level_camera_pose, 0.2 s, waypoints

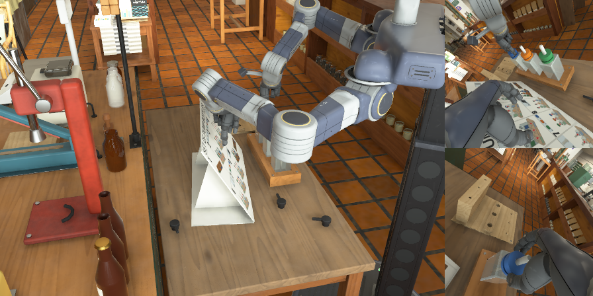R 146 688 1423, 0 100 1, 4 -1 100, 42, tips 15 17 124, 24 74 125, 6 75 125, -10 43 56, -22 42 51. L 8 635 1119, 0 100 0, -32 0 -95, 60, tips 15 -9 125, 24 -84 126, 7 -84 126, -10 -40 66, -21 -39 60. Base. Camera 861, -1 52 85, 100 2 0
R536672606500600501504499600042t500500500i500500500m500500500r500500500l500500500 L502659530500600500468500405060t500500500i500500500m500500500r500500500l500500500 B500500500

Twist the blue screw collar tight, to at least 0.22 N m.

R537672606500600501487499599051t500495500i500506500m500505500r500500501l500500501 Li500499500l501500499
